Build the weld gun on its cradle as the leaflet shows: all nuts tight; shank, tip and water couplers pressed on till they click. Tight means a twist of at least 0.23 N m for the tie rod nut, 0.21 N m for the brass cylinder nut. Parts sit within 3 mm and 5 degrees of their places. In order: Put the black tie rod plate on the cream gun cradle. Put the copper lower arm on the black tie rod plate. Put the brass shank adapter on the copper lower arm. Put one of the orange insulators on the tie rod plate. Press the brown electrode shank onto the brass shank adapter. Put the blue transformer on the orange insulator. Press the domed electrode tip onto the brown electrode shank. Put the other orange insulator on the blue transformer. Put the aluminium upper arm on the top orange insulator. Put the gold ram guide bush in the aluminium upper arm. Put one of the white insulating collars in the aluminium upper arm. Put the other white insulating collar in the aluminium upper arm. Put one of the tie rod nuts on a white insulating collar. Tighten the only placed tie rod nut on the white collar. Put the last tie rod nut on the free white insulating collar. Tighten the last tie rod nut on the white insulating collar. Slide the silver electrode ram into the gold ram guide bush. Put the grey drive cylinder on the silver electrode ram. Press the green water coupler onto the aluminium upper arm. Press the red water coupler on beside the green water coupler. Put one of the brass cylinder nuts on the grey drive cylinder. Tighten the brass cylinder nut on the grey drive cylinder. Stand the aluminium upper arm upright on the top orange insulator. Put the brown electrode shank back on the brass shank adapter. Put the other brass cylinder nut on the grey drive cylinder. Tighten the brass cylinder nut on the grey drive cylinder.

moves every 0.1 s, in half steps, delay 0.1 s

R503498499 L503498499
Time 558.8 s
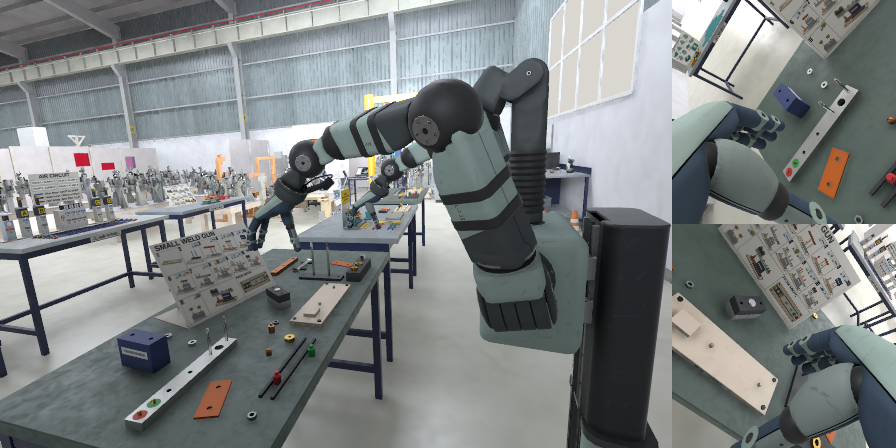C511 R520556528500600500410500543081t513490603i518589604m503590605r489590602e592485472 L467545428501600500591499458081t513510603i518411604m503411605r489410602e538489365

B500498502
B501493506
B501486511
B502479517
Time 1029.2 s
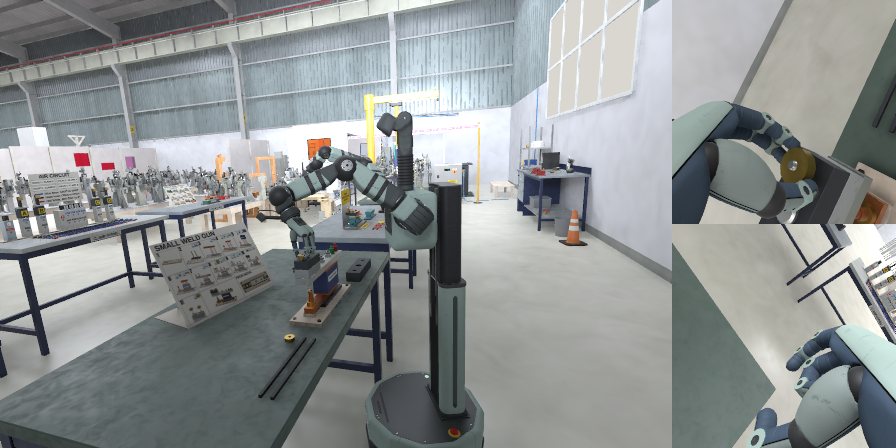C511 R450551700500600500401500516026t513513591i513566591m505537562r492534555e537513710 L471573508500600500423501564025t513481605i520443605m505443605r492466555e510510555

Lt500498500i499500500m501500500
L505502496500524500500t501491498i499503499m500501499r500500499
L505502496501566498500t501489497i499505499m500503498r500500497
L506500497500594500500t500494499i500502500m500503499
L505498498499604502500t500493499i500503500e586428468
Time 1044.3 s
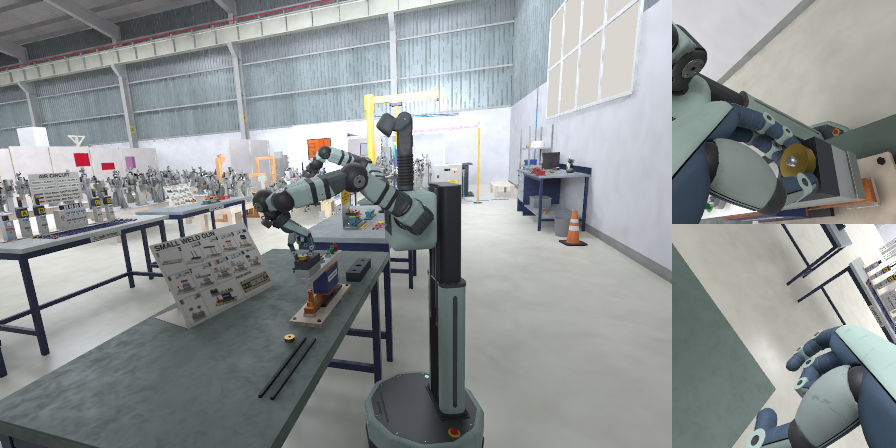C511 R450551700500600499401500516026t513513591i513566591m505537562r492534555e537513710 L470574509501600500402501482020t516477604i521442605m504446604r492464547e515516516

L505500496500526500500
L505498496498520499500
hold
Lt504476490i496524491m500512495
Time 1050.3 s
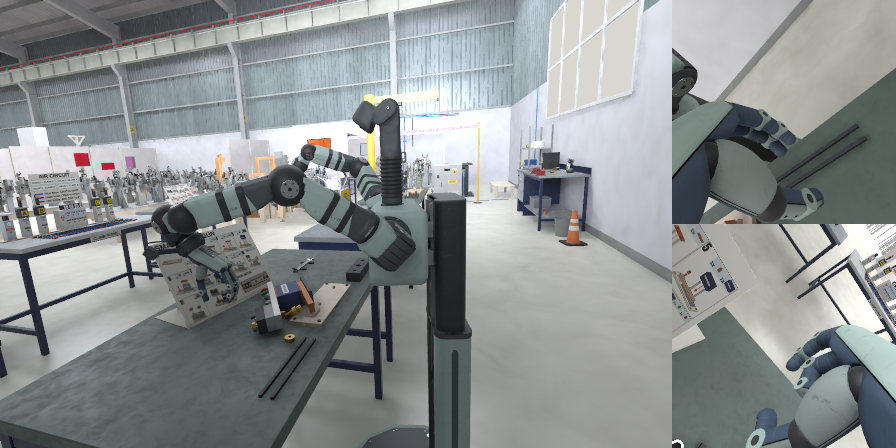C511 R438551626500600500405500530026t513513591i513566591m505537562r492534555e526513624 L431574434500600499400501509046t513489605i520430606m505433606r492467557e475513440

Lt500516498i498487497m498483499r498450536
Lr499454516
Lr499471502
Lr500486498
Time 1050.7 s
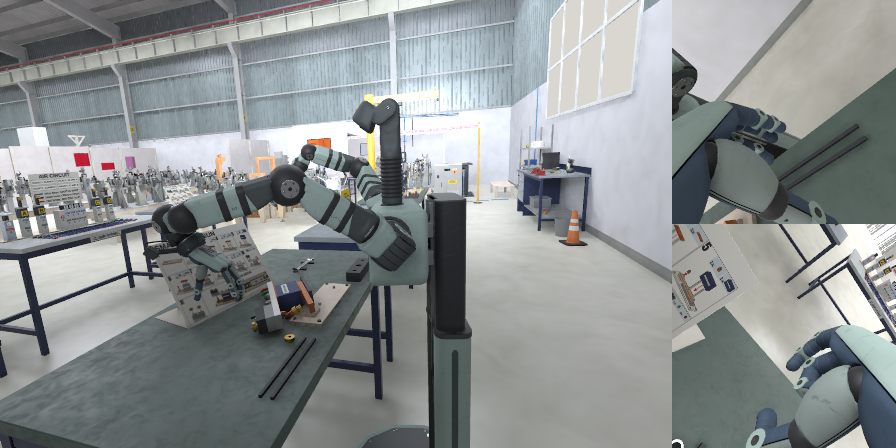C511 R438551626500600500405500530026t513513591i513566591m505537562r492534555e526513624 L431574434500600499400500509081t513510604i518412604m503412605r490424604e475513440

Lm500499500
Rt500499502i500502503m500500502
Rt501494508i500509510m499501514r500499508
Rt501486513i502517513m498518534r499506530
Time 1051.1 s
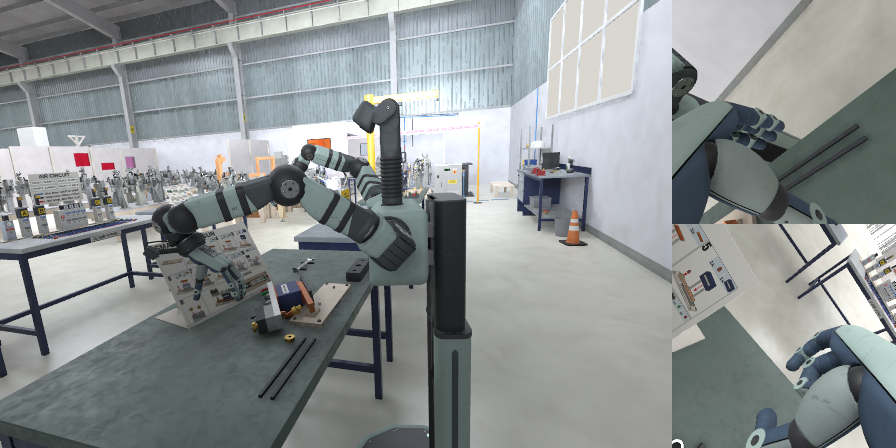C511 R438551626500600500405500530026t513513591i513566592m505537563r492534555e526513624 L431574434500600499400501509081t513511603i518411604m503411605r490410602e475513440

Rt500480510i503516509m498538539r498528544
Rt501484504i504512502m499546526r498550536
Rt499492500i503505500m500536509r499545516
Rt499496499i502503500m500520500r500530501
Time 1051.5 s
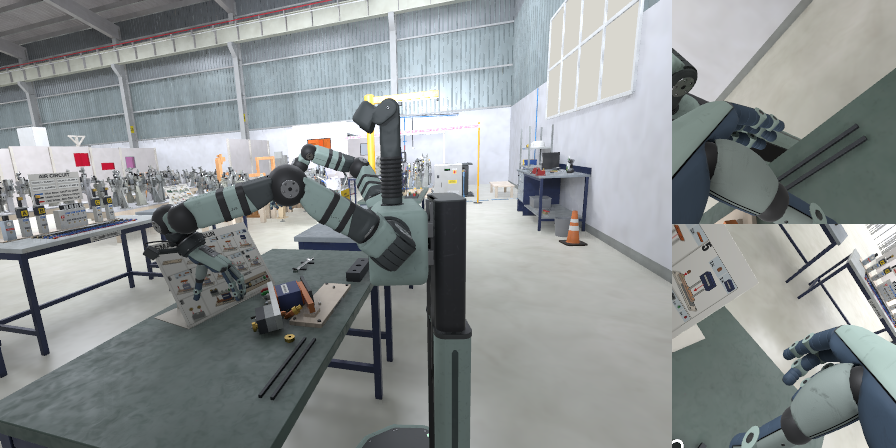C511 R438551626500600500405500530072t514493604i516586605m503570605r490559601e526513624 L431574434500600499400501509081t513511603i518411604m503410605r490410602e475513440

Rr500514498
hold
Rt500501500i500499500m500499500r500500499
R503506490500510500500t500504501i500496501m500495500r500495500 L503504511500498500500
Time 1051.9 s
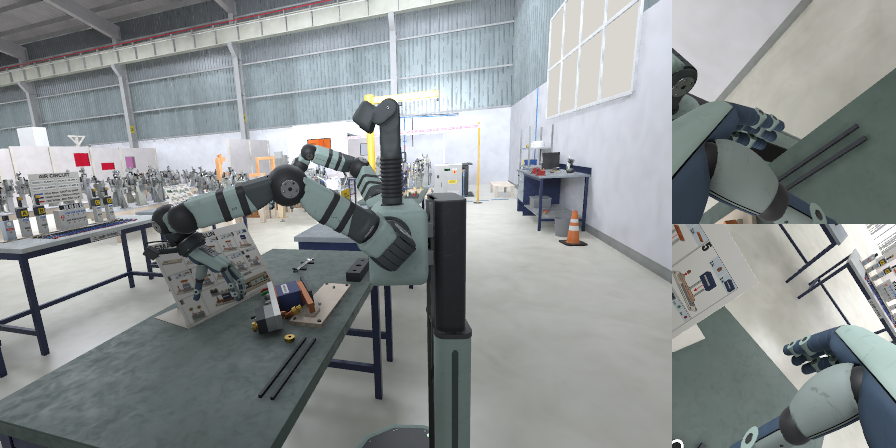C511 R438551626500600500405500530081t513489603i518589604m503590605r489589602e526513624 L431574434500600499400501509081t513511603i518411604m503410605r490410602e475513440

R499516479499524502500t500507501i500494500m500492500r500491500 L505510525500496500500
R497524471499534502500t500509501i500493500m500490500r500490500e482484482 L506514537501496498500
R496528469499540502500t500511500i500492499m500489500r500489500e479474471 L505516543501494498500
R496530464499544502500t499511500i500492499m500489500r500489500e471468460 L506520546499494497500
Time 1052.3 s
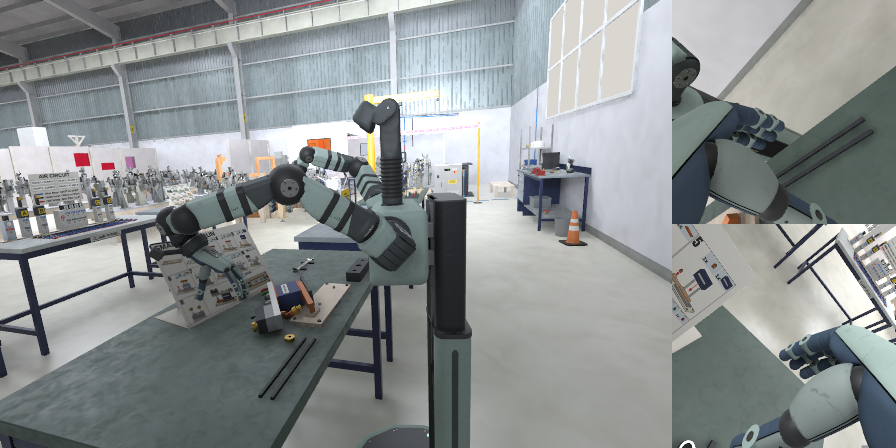C511 R437554622499600499410500545072t513497604i517580606m503581605r490580602e524511622 L431575439501600499400501507081t513511603i518411604m503410605r490410602e475513442

R498532461497548501500t499511500i500491500m500489500r500489500e464462448 L506522550501492498500
R497536458497552501500t500506500m500495500r500495500e456456432 L507522556501492498500
R496540455496554503500t500505500i500495500m500495500r500495500e447456416 L508522558501492498500
R495542453495558502500t500504500i500495500m500496500e440464403 L506524562500492496500
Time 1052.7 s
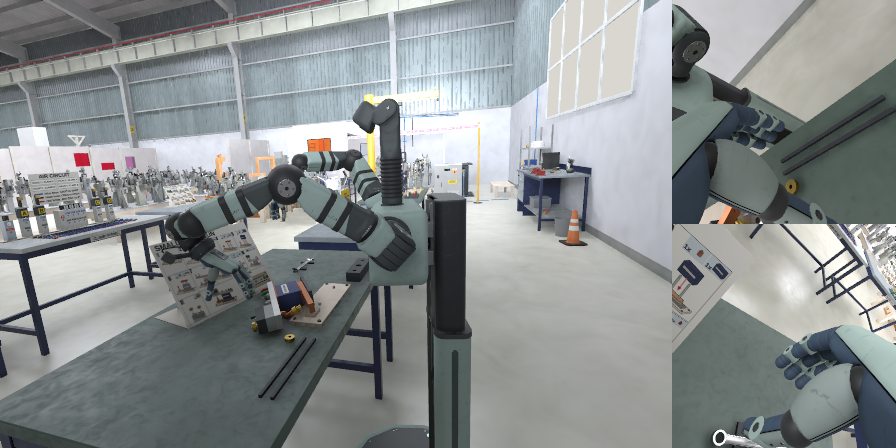C511 R436561614498600499432500573048t512509605i517570605m503569605r490568602e517503611 L432580450503600499400503501081t513511603i518411604m503410605r490410602e474513446

R495542453495560502500t500504500e433476395 L507526564500490496500
R493542452496562500500t500504500m500499500e430490392 L507528564501490498500
R494544450496564500500t500499500m500499500e430506392 L508528567501492498500
R494546450495564502500t500501500i500499500e433520395 L507528569500490496500
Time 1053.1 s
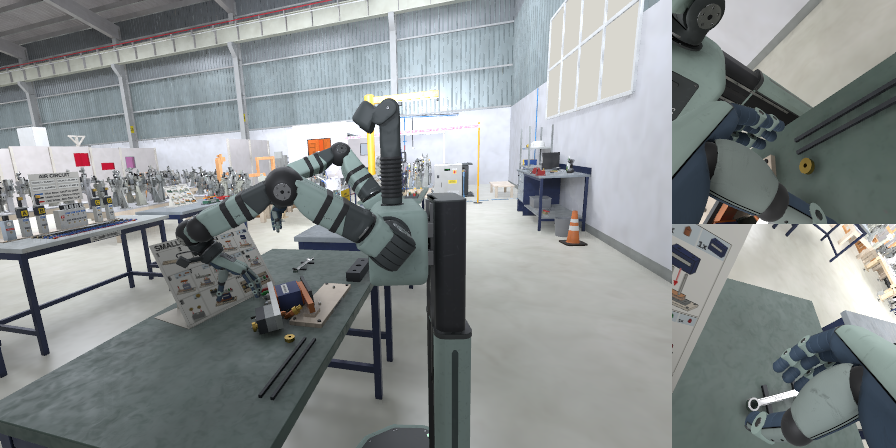C511 R434571604497600497470502596039t513513605i517565605m503565605r490565602e504497589 L433586464505600499400505495081t513511603i518411604m503410605r490410602e471515451

R494546450495564502500e436532402 L507526569500490496500
R494546450496564500500t500501500e438546412 L507528569501490498500
R495546453496564500500e441558422 L508528567501490498500
R495546453496564500500e444566430 L510528568499492497500
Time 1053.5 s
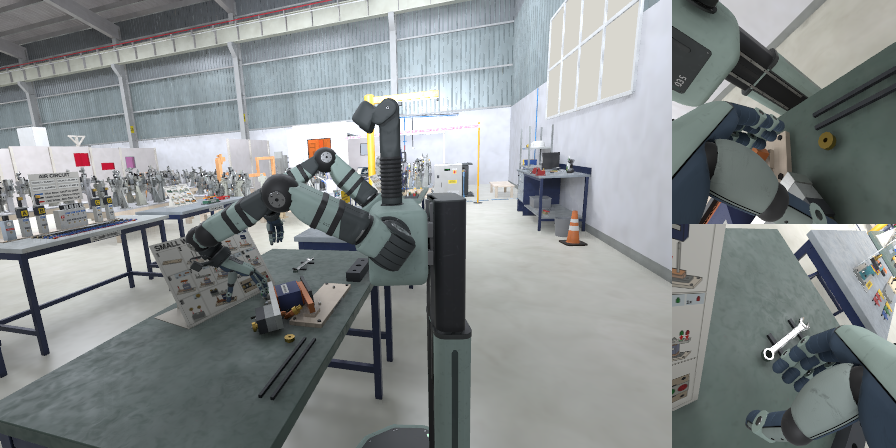C511 R432581593494600495518505598038t513514605i517564605m503565605r490565602e491503569 L434592479508600500401508487081t513511603i518411604m503410605r490410602e468519456

R495544453495562497500e449574438 L508526567499492497500
R496544455495558497500e455576448 L505526564501492498500
R495544457494556499500e461578457 L507526560501492498500
R496542460495554497500e467580463 L507526556501492498500
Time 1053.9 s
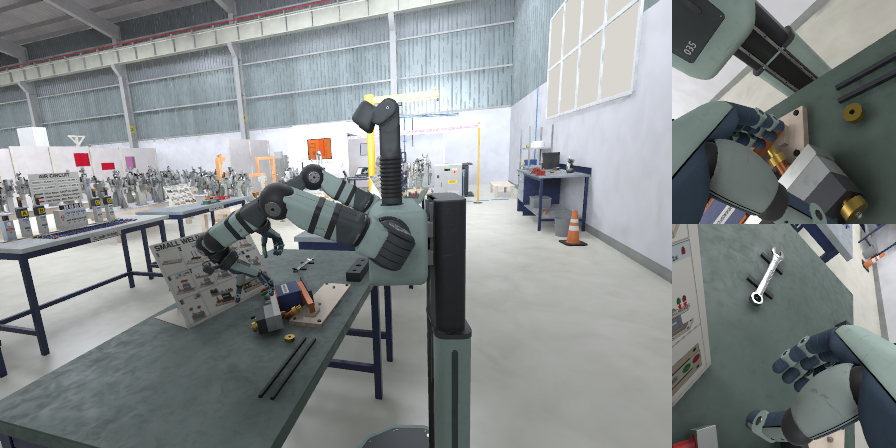C511 R430591582493600495561508579038t513514605i517564605m503565605r490565602e480518555 L436599494511599500402510481081t513511603i518411604m503410605r490410602e465525461

R498540461496550498500e473578470 L507524551501492498500
R500538462496546498500e477570484 L507522548500492500500
R500536466496544498500e482552495 L507520544498494499500
R499532472496538498500e486540506 L507520535
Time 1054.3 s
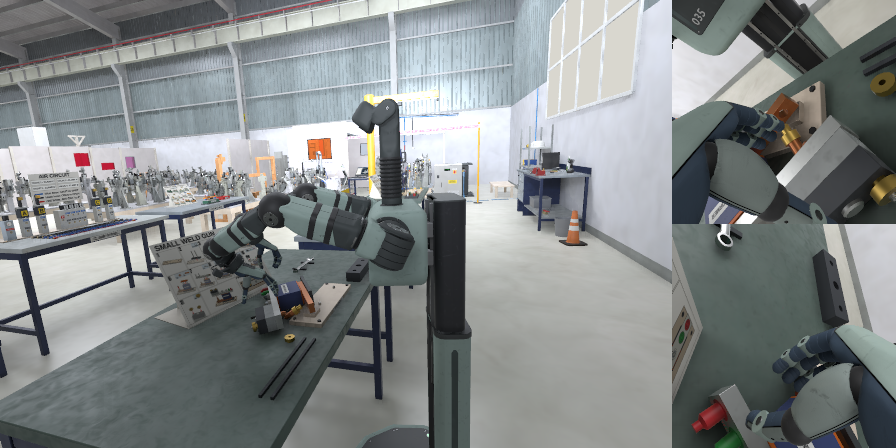C511 R428600573492600495586509550038t512514605i517564605m503565605r490565602e474533549 L436604505512599500404512475081t513511603i518411604m503410605r490410602e463530466

R500530478496532498500e488534510 L506518523500498500500
R503526486498522499500e491526513 L503516513
R504522493e494516511 L503514504500498500500
R504512497
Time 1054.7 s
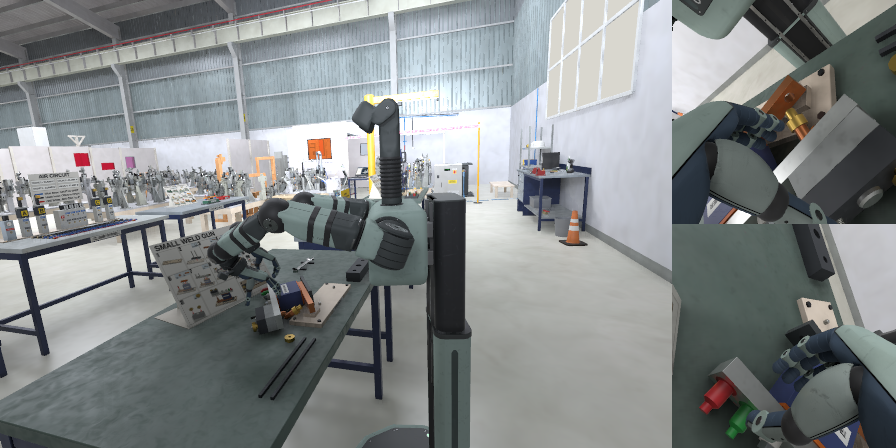C511 R428607568493600495596508528038t512514605i517564605m503565605r490565602e472539551 L437609511513599500404512473081t513511603i518411604m503410605r490410602e462534470

R504504500
L503498499
hold
hold
hold
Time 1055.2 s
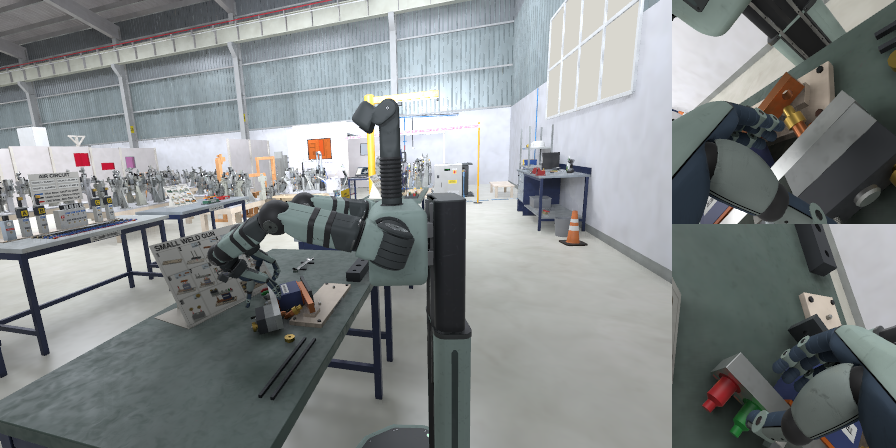C511 R427609568493600495596508527038t512514605i517564605m503565605r490565602e472539551 L437610511513599500405512472081t513511603i518411604m503410605r490410602e462535470

L504498500
R505498498 L505496503
L504496502
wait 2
R510504503499502502500 L505506503501500498500
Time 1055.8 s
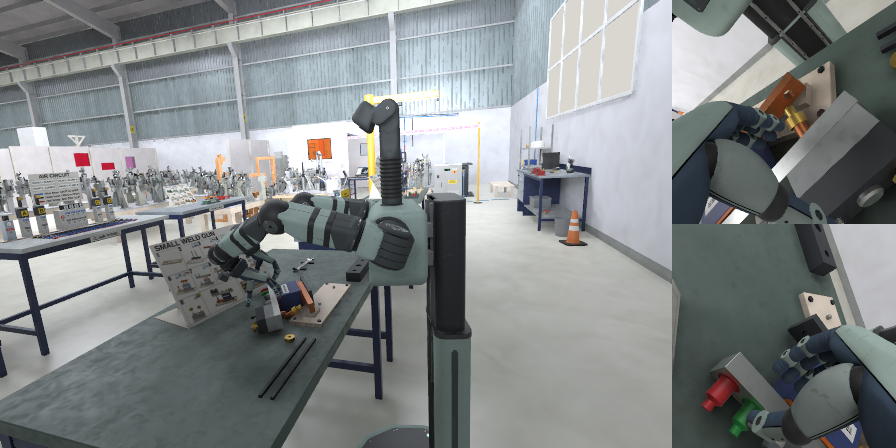C511 R428609568493600495596509527038t512514605i517564605m503565605r490565602e472539551 L437609511513599500405512473081t513511603i518411604m503410605r490410602e462535470

R515510506498504504500 L509514505
R513518505 L510520503
R508524502 L508524502
R507526499 L506526501
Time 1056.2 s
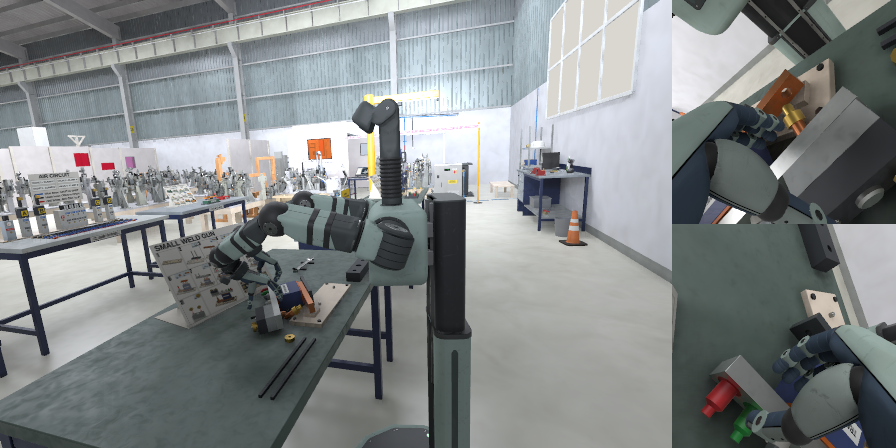C511 R429611568491599494596510525038t512514605i517564605m503565605r490565602e472538554 L438612512514599500405513473081t513511603i518411604m503410605r490410602e462536470

R507526499 L505526498
R507524499 L505524498
R507522499 L507522499
R506518501 L506518501
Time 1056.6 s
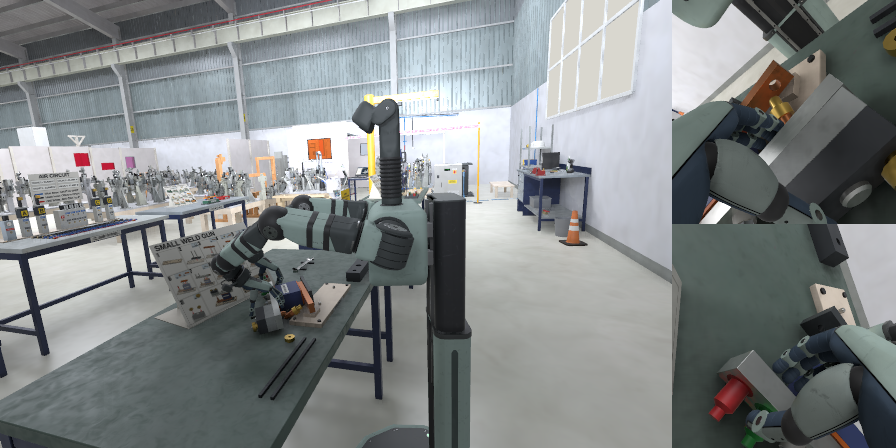C511 R430617568491599494596510525038t512514605i517564605m503565605r490565602e471542555 L439618512514599500405513472081t513511603i518411604m503410605r490410602e461539472

R506514501 L504514500
R504512500 L504512500
R505508498 L504510500
R505504498
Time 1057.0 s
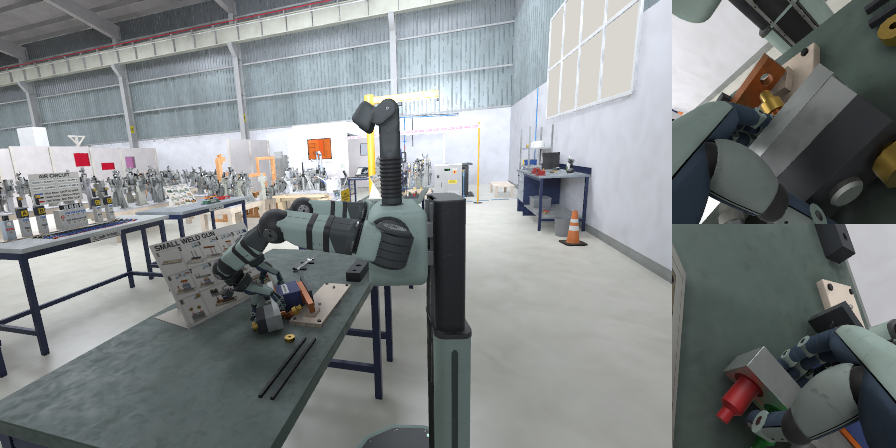C511 R430621568491599494596510525038t512514605i517564605m503565605r490565602e470544555 L439622512514599500405513473081t512511603i518411604m503410605r490410602e461541472

R504502500 L504502500
L504502500t500498501
R504500500
Lt500496501i500502501
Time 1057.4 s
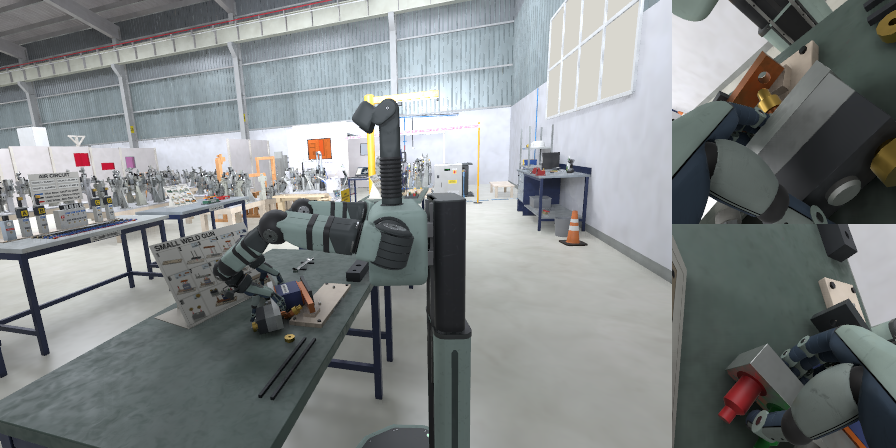C511 R430622568491599494596510525038t512514605i517564605m503565605r490565602e470545555 L439622512513599500405513473081t512514602i518410603m503410605r490410602e461542472

hold
L503500499501500498500t501494502i500503501
L503496499t501493503i500505501
R506500501502500501500t500502500i500498500m500498500r500498500 L501492498503500499500t500493503i500507502m500502500r500502500
Rt500505500i500495500m500495500r500495500 Lt500496502i500504502m500505500r500505500
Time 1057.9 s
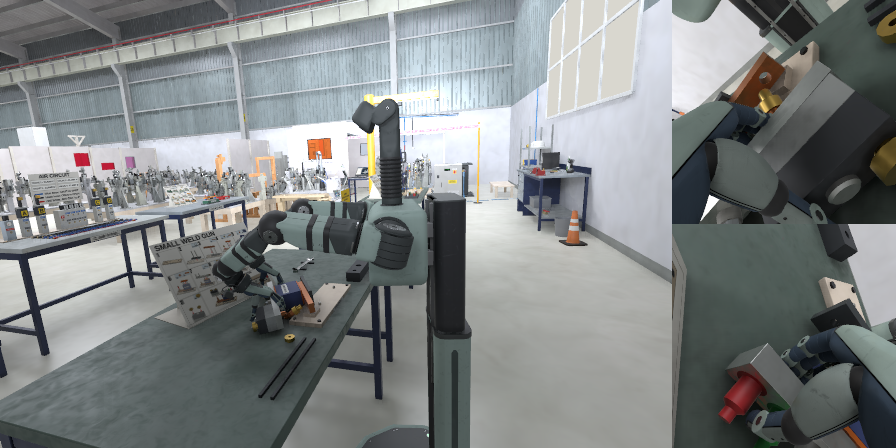C511 R430622568491599495596510525038t512514605i517564605m503565605r490565602e470545555 L439622512514599501405514473081t513512603i518411604m503410605r490410602e461542472

Ri500495500m500495500 Lr500505500
R504498500t500505500i500495500m500495500r500495500 Lm500505500r500505500
Rt500504500i500495500m500495500r500495500 Li500502501m500505500r500505500
Rt500504500i500495500m500495500r500495500 Lt500498501m500505500r500505500
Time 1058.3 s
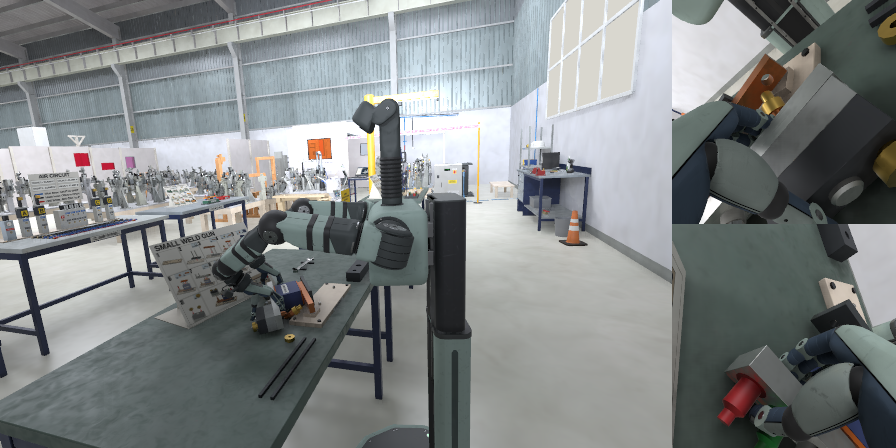C511 R430622568491599495596510525026t513519605i517558605m503558605r490559602e470545556 L439621512514599502405514473081t513511603i518409604m503417605r490417602e461542472

Rt500505500i500495500m500495500r500495500 Lt500499500m500505500r500505500
Rt500505500i500499500m500497500r500495500 Lt500485503i500507502m500502500r500502500
Rt500505500m500501500r500495500 Lt501468504i499515504m500506500r500503501
Rt500506498i500494498m500497499r500499500 Lt502452502i499523505m500511500r500506501
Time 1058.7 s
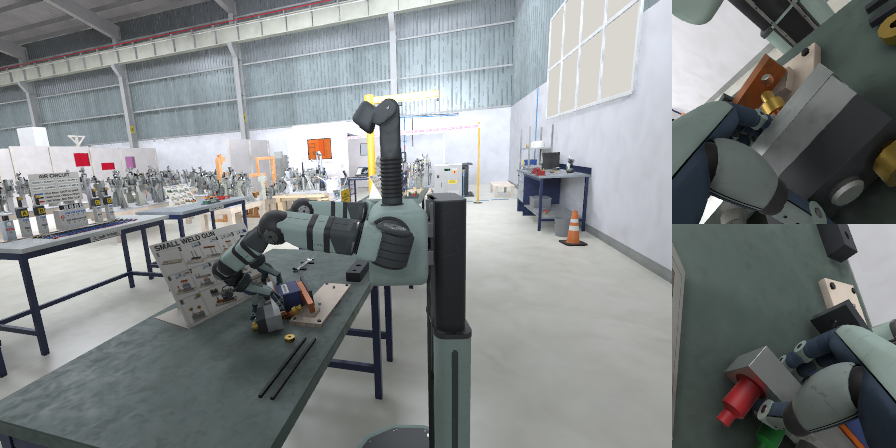C511 R431622569491599495596510525019t513524605i517555606m503555606r490554602e470545555 L439621512514599502405514473081t513512602i518411604m503417605r490418602e461542472

Rt502521492i500485495m500492497r500496499 Lt502450498i499526504m500515499r500508501
Rt504533483i499477491m501487495r501493498 Lt501456497i499529504m500517499r500509501
Rt505537479i499476489m501486494r501492497 Lr500510501
L504500500
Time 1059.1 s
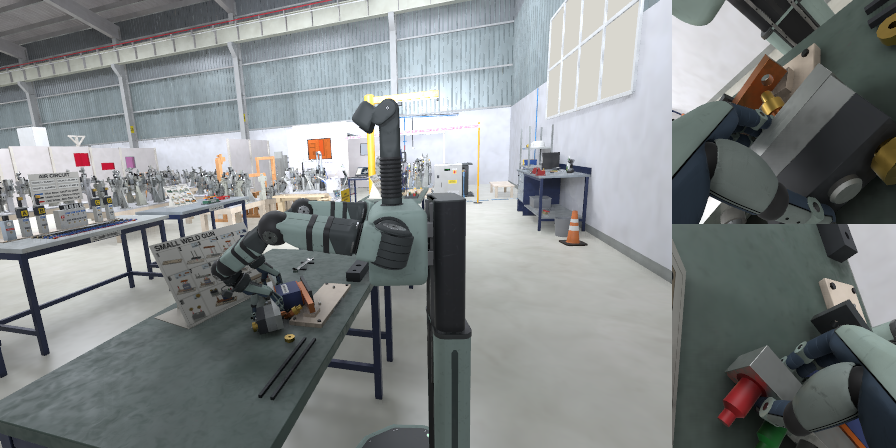C511 R430622569491599495596510526015t512526604i515553605m504554605r490553603e470545555 L439621512515599502405515473074t513501605i517413605m503418605r489418602e461542472

Lr501510501
hold
hold
Li500524503
Lm501516499
Lt500459497
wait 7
Li500523503
hold
R504496500498500504500 L503498499498500504500
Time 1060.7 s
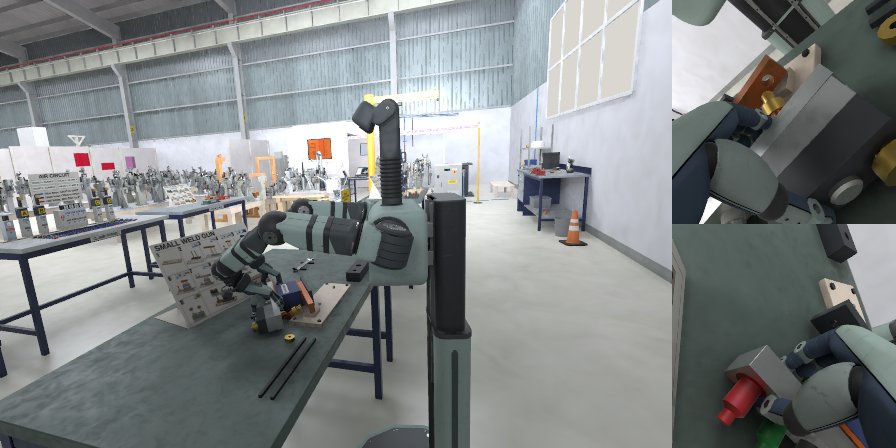C511 R431622568491600495596510526014t513526604i517553605m504554605r490553602e470545555 L439621512515599502405515473073t513501605i517414605m503418605r490418602e461542471

R504494500 L504496500
R504492500499502506500e501486512 L504494500499500506500t499460497
R504490500499502506500e502480519 L504490500498500508500
R506488501498500508500 L504486500497500510500
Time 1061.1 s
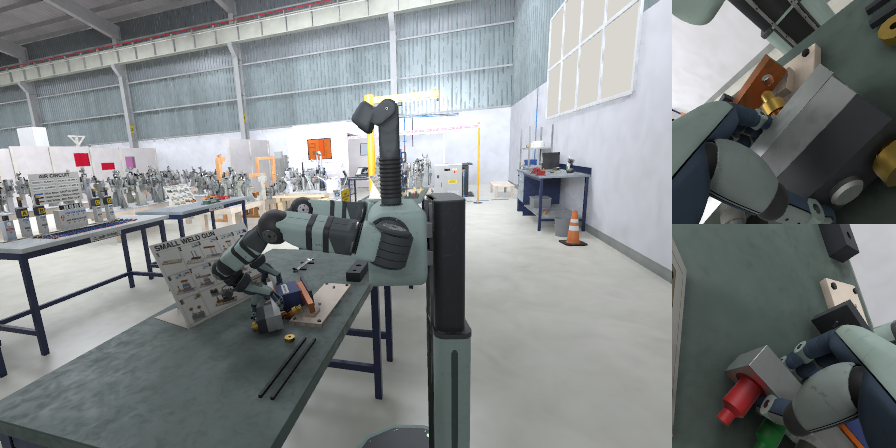C511 R431622568490599495596511526015t513526604i517553605m504554605r490553602e470543557 L439621512514599501405514473073t513501605i518414605m503418605r490418602e461541472

R506484501498500508500 L506484501497500510500
R506482501497502510500 L506482501499500511500i500522503m500517499
R506482501497502510500e503478524 L506480501500500509500
R506484501498502508500e505478521 L506480501498500508500
